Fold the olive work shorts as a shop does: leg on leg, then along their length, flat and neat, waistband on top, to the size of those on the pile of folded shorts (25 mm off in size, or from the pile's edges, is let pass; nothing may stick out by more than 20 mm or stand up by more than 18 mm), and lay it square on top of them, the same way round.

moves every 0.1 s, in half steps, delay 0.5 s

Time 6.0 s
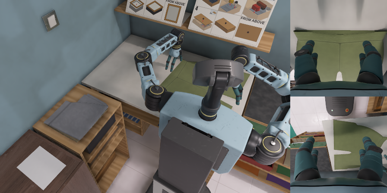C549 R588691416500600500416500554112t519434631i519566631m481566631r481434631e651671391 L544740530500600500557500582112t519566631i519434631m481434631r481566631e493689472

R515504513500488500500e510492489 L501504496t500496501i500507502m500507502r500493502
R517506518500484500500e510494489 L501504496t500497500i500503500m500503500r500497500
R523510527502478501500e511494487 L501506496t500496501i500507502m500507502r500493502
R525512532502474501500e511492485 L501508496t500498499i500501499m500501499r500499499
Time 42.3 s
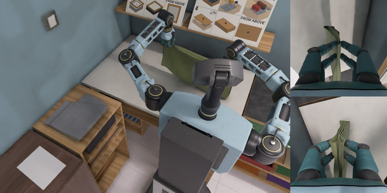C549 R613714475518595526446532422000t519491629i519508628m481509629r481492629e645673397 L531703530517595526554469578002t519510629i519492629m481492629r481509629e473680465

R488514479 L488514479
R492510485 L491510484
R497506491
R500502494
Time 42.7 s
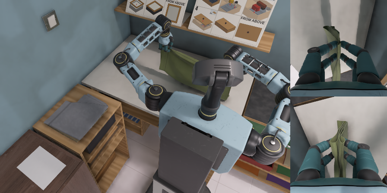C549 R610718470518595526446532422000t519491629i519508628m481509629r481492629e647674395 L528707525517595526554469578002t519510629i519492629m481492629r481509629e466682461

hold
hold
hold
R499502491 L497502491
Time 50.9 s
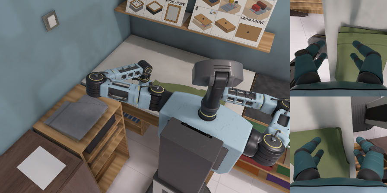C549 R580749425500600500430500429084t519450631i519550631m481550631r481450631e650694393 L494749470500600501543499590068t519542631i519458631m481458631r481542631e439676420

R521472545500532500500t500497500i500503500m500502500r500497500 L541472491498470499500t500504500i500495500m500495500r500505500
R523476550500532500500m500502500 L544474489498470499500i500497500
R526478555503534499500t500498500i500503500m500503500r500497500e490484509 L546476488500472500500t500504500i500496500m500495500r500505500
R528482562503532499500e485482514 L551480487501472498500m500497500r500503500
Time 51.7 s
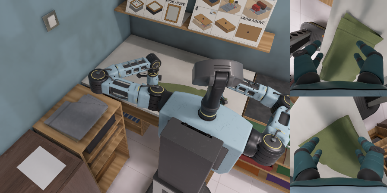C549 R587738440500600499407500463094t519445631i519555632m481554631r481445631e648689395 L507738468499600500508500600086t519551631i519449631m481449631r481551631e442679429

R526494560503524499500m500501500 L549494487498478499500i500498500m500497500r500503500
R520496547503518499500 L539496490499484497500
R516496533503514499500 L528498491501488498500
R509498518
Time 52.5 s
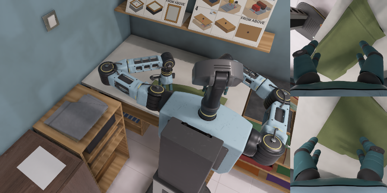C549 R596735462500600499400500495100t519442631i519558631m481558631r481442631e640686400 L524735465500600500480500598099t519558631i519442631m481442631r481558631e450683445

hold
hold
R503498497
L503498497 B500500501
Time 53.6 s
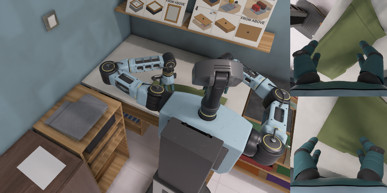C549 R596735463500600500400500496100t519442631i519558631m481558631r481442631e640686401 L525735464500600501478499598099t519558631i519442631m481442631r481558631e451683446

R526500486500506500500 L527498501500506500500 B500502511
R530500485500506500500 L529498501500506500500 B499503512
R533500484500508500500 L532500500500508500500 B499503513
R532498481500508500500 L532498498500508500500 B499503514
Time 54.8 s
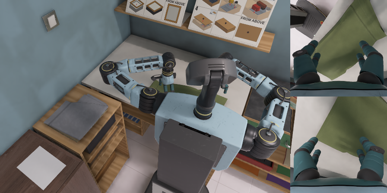C549 R596735463500600501400500496100t519442631i519558631m481558631r481442631e644686404 L525735464500600500478500598099t519558631i519442631m481442631r481558631e450687451

R551500473500512500500 L552498501500510500500e545504534 B499504522
R553500474500512500500 L554498501501512498500 B498504523
R554498472500512500500 L557498500503512499500 B498505523
R554498472500512500500 L555498500503512499500 B499505523
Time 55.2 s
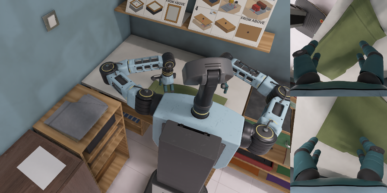C549 R596735463500600501400500496100t519442631i519558631m481558631r481442631e646687405 L525735464500600500479500598099t519558631i519442631m481442631r481558631e450689452

R554498472498512499500 L556500502500512500500 B499505523
R558500473498512499500 L558500503500512500500 B498505524
R558500471498512499500 L559498501500512500500 B498506525
R557498469500512500500 L558498498503512499500 B498506525
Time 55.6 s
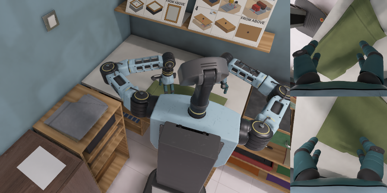C549 R596735463500600501400500496100t519442631i519558631m481558631r481442631e648687407 L525735464500600500479500598099t519558631i519442631m481442631r481558631e450690452

R556498470500512500500 L557498500501512498500 B499505524
R556500470500512500500e534494456 L559500501501514498500 B499505524
R558500471498514499500 L561500501501514498500 B498505524
R556500470498514499500 L559500501503512499500 B498505525
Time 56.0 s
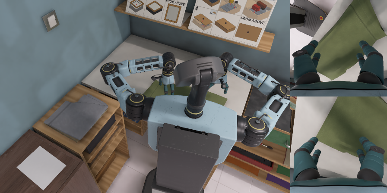C549 R596735463500600500400500496100t519442631i519558631m481558631r481442631e649688408 L525735465499600500479500598099t519558631i519442631m481442631r481558631e451690451

R554498470500512500500 L557498500503512499500 B498505525
R554498470501512498500 L557498500500512500500 B498505524
R554498472501512498500 L556498502500512500500 B499505523
R554500472498512499500 L554498501501512498500 B499505523
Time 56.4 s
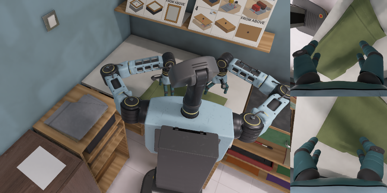C549 R596735463499600501400499496100t519442631i519558631m481558631r481442631e649687408 L525735465500600500479500598099t519558631i519442631m481442631r481558631e451691450

R553500474498512499500 L554500501501512498500 B498505523
R551498473498512499500 L552500501501512498500 B498505523
R549498472500512500500 L551498500503512499500 B499505522
R549498474500510500500 L551498500503510499500 B499505521
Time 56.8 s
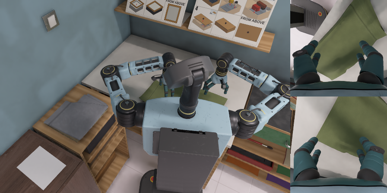C549 R596735463500600501400500497100t519442631i519558631m481558631r481442631e650687408 L525735464499600500479500598099t519558631i519442631m481442631r481558631e452691447

R548500476500510500500 L548500501500510500500 B499504520
R546498475498510499500 L547500499500510500500 B499504520
R544498475498510499500 L545498498500510500500 B498504519
R540498475499510497500 L542498499503510499500 B498504518
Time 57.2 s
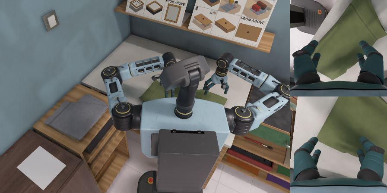C549 R596735463500600500400500497100t519442631i519558631m481558631r481442631e649687407 L525735464500600500479500598099t519558631i519442631m481442631r481558631e452691444

R537498477501510498500 L540498499503510499500 B499504518
R537500479500508500500 L538498500501508498500 B499504517
R535500482500508500500 L535500501501508498500 B499503516
R534498482500508500500 L534500501501508498500 B499503514
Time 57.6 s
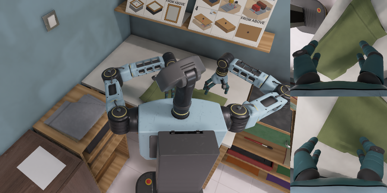C549 R597735463499600500400499497100t519442631i519558631m481558631r481442631e648686406 L526735464499600500480500598099t519558631i519442631m481442631r481558631e454690441

R531498483500508500500 L532500500 B499503513
R527498484500506500500 L528498499500506500500 B499503512
R524498485501506498500 L525498500500506500500 B500502512
R522498486 L523498499 B500502510
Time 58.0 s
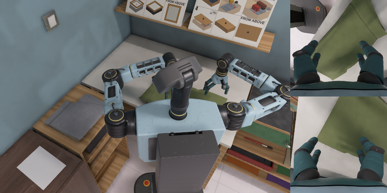C549 R597735462500600500400500497100t519442631i519558631m481558631r481442631e647685405 L526735464500600500480500598099t519558631i519442631m481442631r481558631e455690438

R521500488498504499500 L522500499503504499500 B499502509
R518498489498504499500 L518500498503504499500 B499502508
R515498488500504500500 L514498496 B500501506
R511498491 L511498499500504500500 B500501505
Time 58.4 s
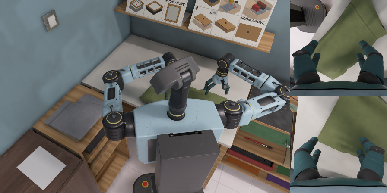C549 R597735462499600500400499498100t519442631i519558631m481558631r481442631e646685403 L526735464500600500480500598099t519558631i519442631m481442631r481558631e456689436

R508500494500502500500 L508500501 B500501504
R504498495 L504500499 B500501503
R502498494 L503498497
hold
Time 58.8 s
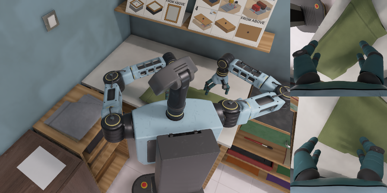C549 R597735462500600500400500498100t519442631i519558631m481558631r481442631e646684403 L527735464500600501480499598099t519558631i519442631m481442631r481558631e457689434

hold
hold
hold
hold
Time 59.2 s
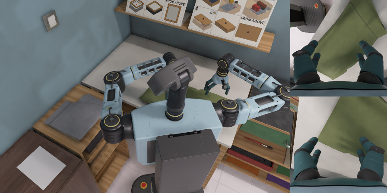C549 R597735462500600500400500498100t519442631i519558631m481558631r481442631e645684402 L526735465500600500480500598099t519558631i519442631m481442631r481558631e457689433

R492502504500502500500t500499500i500501500m500501500r500499500 L502502494500498500500t500501500i500499500
R486504510500504500500r500500499 L507506492500494500500
R479508518500508500500 L513510487500490500500
R473512525500510500500m500499500r500501500 L516512484500486500500i500501500
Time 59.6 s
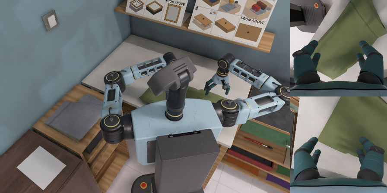C549 R598735462500600500400500498100t519442631i519558631m481558631r481442631e645684402 L527735465500600500480500598099t519558631i519442631m481442631r481558631e457689433

R464516530500514500500t500504501i500493502m500493502r500506502 L520516479500482500500t500496500i500507501m500506501r500494501
R459520535502516501500t500502500i500498500m500498500r500501501 L525520477500478500500t500500499i500499500m500499500r500501500
R455524540503518499500t500502500i500496501m500496501r500506501 L528524474501474498500t500497501i500505501m500506501r500494501
R452524543503520499500t500500499i500501499m500501499r500499499 L530526474501472498500t500501500i500499499m500498499r500502499
R452526543502520501500t500502500i500497500m500497500r500504500 L530526474501470498500t500496501i500505501m500504501r500496501
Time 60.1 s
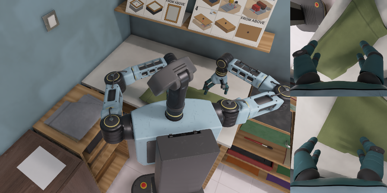C549 R595736464500600500400500501102t519441631i519559631m481559631r481442631e644685406 L529736463500600500477500597101t519559631i519441631m481442631r481558631e459689433

R452526541502520501500t500500499i500501499m500501499r500498499 L528526474500470500500t500501499i500498499m500498499r500502499
R457526540502522501500t500503500i500497500m500497500r500504500 L527526475500470500500t500498500i500504500m500505500r500495500
R460524537502522501500t499500500i500501500m500501500r500499500 L525526477500470500500t500501499i500498499m500498499r500502499
R463524534502522501500t500499500i500501499m500501499r500498499 L524526479501470498500t500496501i500505501m500504501r500496501
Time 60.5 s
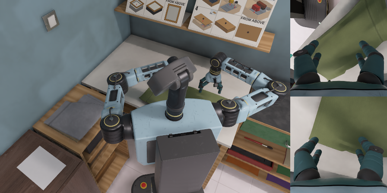C549 R587741472500600500401500513095t519444632i519555632m481555632r481446632e639687416 L534740459500600500461500592095t519556632i519445632m481445632r481555632e462692433

R464524530502520501500t500499500i500500499m500501500r500498500 L522526480501472498500t500500499i500499500m500499500r500501500
R468524525502520501500 L518526483500472500500t500500499
R471524522501522498500t500501500i500499500m500499500r500501500 L516526484500470500500t500501499i500499499
R477524520501522498500t500504501i500494501m500493501r500507501 L513524485500470500500i500499499m500500499
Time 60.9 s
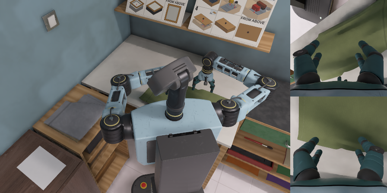C549 R580745479500600500403500524092t519446631i519554632m481554632r481447631e633691425 L539745456499600500446499584092t519555631i519447632m481446632r481553632e466694433

R480524516502522501500t500502500i500499500m500498500r500501500 L511522487501470498500t500498500m500498499r500502499
R484524511502520501500t500503501i500494501m500496501r500504501 L508524490501470498500t500499501i500501500m500501500r500499500
R487522508502520501500t500500499i500502499m500502499r500498499 L507524492501472498500i500501500m500501500r500499500
R491522503500514500500 L504524493500480500500
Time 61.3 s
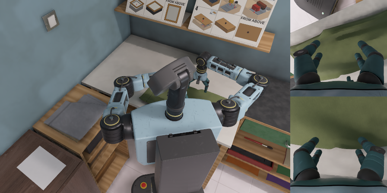C549 R574750485500600500408500538093t519445631i519554631m481555631r481446631e628693431 L543750452499600500430499572092t519554631i519447632m481446632r481554632e469697432

R493522502500508500500e491502508 L502522494500488500500
R496522501t500499500i500501500 L501522496
R496520501502502501500 L501522498
R496520499 L499520497
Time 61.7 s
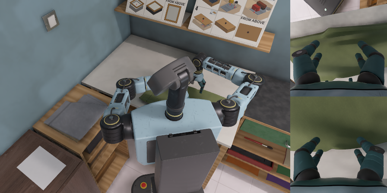C549 R571754487500600500413500549086t519448632i519550632m481551632r481449632e625695433 L545754451500600500420500559091t519553631i519447631m481446631r481554631e471699432

R496518499 L499518496
R498516499 L499516496
R498512499 L499512497
R499508497 L499510497
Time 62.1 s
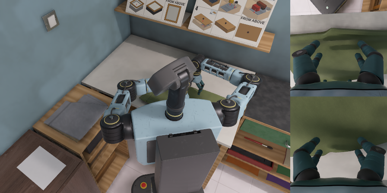C549 R570758488500600499415500553090t519447631i519553631m481553631r481447631e624696434 L546758450500600500415500553090t519554631i519447631m481447631r481554632e472701431

R499506497 L499506497i500502500m500501500
Lt500496500i500508501m500507501r500494501
L498500499t500494500i500511501m500511501r500490501
L498500499
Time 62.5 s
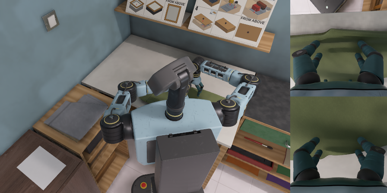C549 R570762488500600500415500553090t519447631i519553631m481553631r481447631e623697434 L546762450500600500415500553090t519554631i519447631m481447631r481554632e472703431

Lt500496500m500505500r500495500
Lt500497500r500498499
Li500501499
Lm500500499
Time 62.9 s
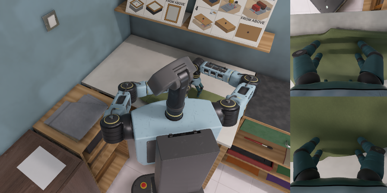C549 R570763488500600500415500553090t519447631i519553631m481553631r481447631e623697434 L546763450500600500415500553084t519551631i519451632m481450632r481551632e472703430

R496498499 L497498497
R494498498 L495500496t500499500
hold
hold
R497498497
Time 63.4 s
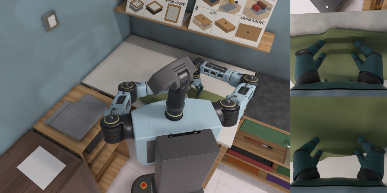C549 R570763488500600500415500553090t519447631i519553631m481553631r481447631e623697434 L546763450500600500415500553071t519546631i519458631m481457632r481544632e472703430

hold
hold
hold
R499500497 L499500497
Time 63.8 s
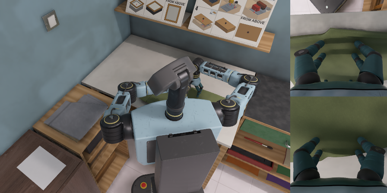C549 R569763488500600500415500553090t519447631i519553631m481553631r481447631e623697435 L545763450500600500415500553071t519545631i519458631m481457631r481544632e471703430

L499502497
R499502497 L499504497
L498506499
L498506499
L499506497
R498500499 L499504497
L499504497
L499504497
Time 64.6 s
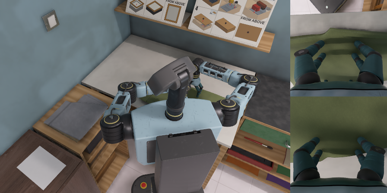C549 R569764488500600500415500553090t519447631i519553631m481553631r481447631e623698435 L545764450500600500415500553071t519545631i519458631m481457631r481544632e472704430

R499500497 L499506497
R499502497
hold
hold
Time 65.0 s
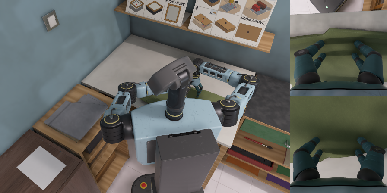C549 R569764488500600500415500553090t519447631i519553631m481553631r481447631e623698435 L545765450500600500415500553071t519545631i519458631m481457631r481544631e472704430

hold
L497492497
R501500498 L497482497i500499500
Lt500502500i500497500m500497500r500503500
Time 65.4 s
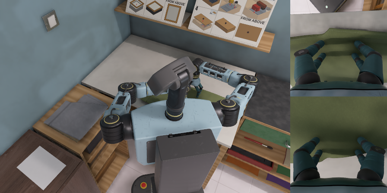C549 R569764488500600500415500553090t519447631i519553631m481553631r481447631e623698435 L545766450500600500415500553071t519545631i519458631m481457631r481544631e472704430

R499500497 L498488499t500506500i500492500m500492500r500507500
Lt500508500i500489500m500490500r500509500
Lt500507500i500490500m500491500
L499500497i500494500m500495500
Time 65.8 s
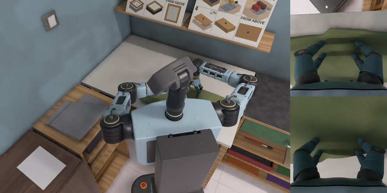C549 R569764488500600500415500553090t519447631i519553631m481553631r481447631e623698435 L545764450500600500415500553071t519545631i519458631m481457631r481544631e471704430

hold
R499500497 L499508497
L499512497
L499512497
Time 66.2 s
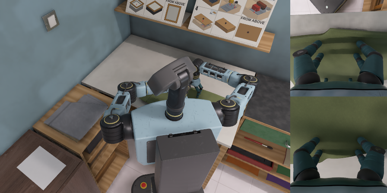C549 R569765488500600500415500553090t519447631i519553631m481553631r481447631e623698435 L545763450500600500415500553088t519553632i519449631m481448631r481552632e471703430

R499500497
hold
hold
hold
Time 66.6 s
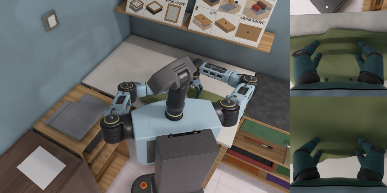C549 R569765488500600500415500553090t519447631i519553631m481553631r481447631e623698435 L545764450500600500415500553092t519554632i519446631m481446631r481553631e472704430

hold
R498500499 L498502499t500500499
R498502499 L498504499
L499506497
L499506497r500501500
R499502497 L499506497i500499500
hold
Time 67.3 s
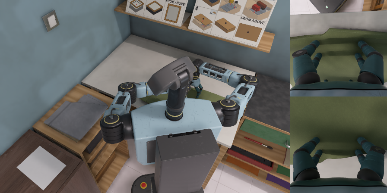C549 R569765488500600500415500553090t519447631i519553631m481553631r481447631e623698435 L545765450500600500415500553092t519554631i519446631m481446631r481553631e472704430

hold
Lm500499500r500501500
R498502499 Lt500499501r500501499
hold
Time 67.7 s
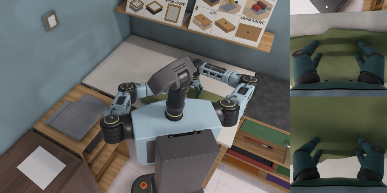C549 R569765488500600500415500553090t519447631i519553631m481553631r481447631e622698435 L545766450500600500415500553092t519554630i519446631m481446631r481553631e472704430

R499502497 Lr500502499
hold
Rt500501500r500501501
hold
Ri500501500 Lm500498499
Lr500501500
hold
R498502499
Rm500500501 Li500498499
R498504499 Lm500498500
Lr500501501
hold
R499502497m500501500 L498506499i500499500m500499501
Rt500504501i500495501m500497501r500504501 Lt500496500i500507501m500507501r500495500
R499504497t500511501i500484501m500486501r500515501 Lt500488501i500520501m500520501r500481501
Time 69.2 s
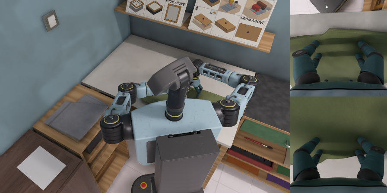C549 R569766488500600500415500553090t518447631i519553631m481553632r481447631e622698435 L545766450500600500415500553092t519554631i519446630m481446631r481554631e472704430

Rt500518501i500474500m500475500r500525500 Lt500479501i500533499m500533499r500468499
Rt500518500i500473499m500473499r500527499 L499506497t500478499i500534497m500534497r500467497
Rt500518498i500475496m500474496r500526496 L499506497t500482497i500525495m500526495r500474495
R500504500t500516496i500482495m500481495r500520495 Lt500484497i500516496m500518495r500481495
Rt500509498i500491497m500491497r500511497 Lt500491498i500506498m500508497r500491497
Rt500495501i500507501m500506501r500495501 Lt500504501i500492502m500492502r500506501
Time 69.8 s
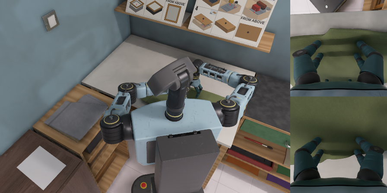C549 R569765488500600500415500553069t518456632i519542632m481543633r481456632e622698435 L545765450500600501415500553068t519544632i519460632m481459632r481542632e472704430

Rt500483502i500521503m500520502r500481502 Lt500516502i500478503m500477504r500521503
Rt500481502i500524503m500523502r500478502 Lt500519502i500474503m500473503r500525503
Rt500484501i500522501m500521501r500479501 Lt500517501i500476501m500475501r500523501
Rt500489499i500517499m500516499r500484499 Lt500512500i500481500m500480500r500518500
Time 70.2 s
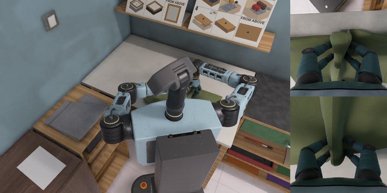C549 R569766488500600500415500553026t519476629i519518628m481520629r481479629e622699435 L545766450500600501415499553025t519524629i519483628m481484627r481518628e472704430

Rt500493499i500513499m500511499r500489499 Li500486499m500485499r500514499
Rm500507499r500492499 Lt500504499m500490499
Rt500504501i500494501m500494501r500506501 Lt500497500i500503500m500503500r500497500
R499504497t500516500i500475499m500476499r500524499 Lt500495501i500506501m500506501
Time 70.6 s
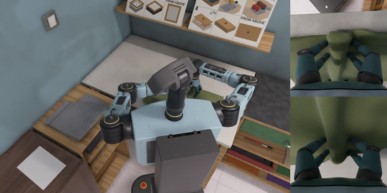C549 R569766488500600500415500553066t519458631i519539631m481540631r481460631e622698435 L545766450500600501415500553065t519542631i519461631m481462631r481539631e472704430

Rt500525498i500462495m500462495r500537495 L499506497t500494501i500507501m500507501r500494501
Rt500526496i500461491m500462491r500538491 Lt500495500i500507500m500507500r500494500
R500504500t500520496i500474493m500475493r500526493 L498506499i500506500m500506500r500495500
Ri500489498m500490498r500511498 Lt500496500i500508500m500508500r500492500
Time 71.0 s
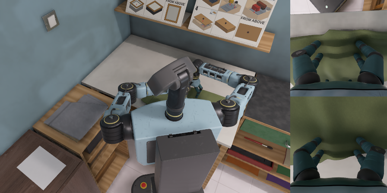C549 R569766488500600500415500553081t518452631i519549631m481549631r481452631e622698435 L545766450500600500415500553082t519548631i519450630m481450630r481550631e472704430

Rt500505501i500499502m500498502r500502502 Lt500486499i500522499m500521499r500478498
R498502499t500501502i500503503m500500502r500500502 Lt500478497i500532495m500531495r500469495
R498504499i500504503m500502502r500499502 Lt500483498i500524496m500523496r500477496
Rt500500501r500498501 Lt500488499i500514498m500514498r500487498
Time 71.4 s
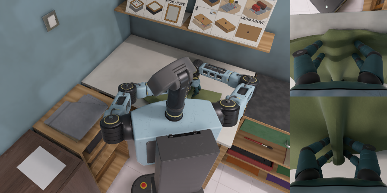C549 R569766488500600500415500553012t519481628i519510625m481512626r481488626e622699435 L545766450500600500415500553072t519544631i519455630m481456631r481543631e472704430

Rt500498501i500505502m500503501r500497501 Lt500496500i500504500m500503500r500496500
Rt500491502i500513503m500511502r500488502 Lt500504501i500493502m500493502r500506502
R501504498t500482502i500523503m500520503r500480503 Lt500512502i500484503m500483503r500516503
Rt500481501i500524502m500522502r500478502 Lt500514502i500481503m500481503r500519503
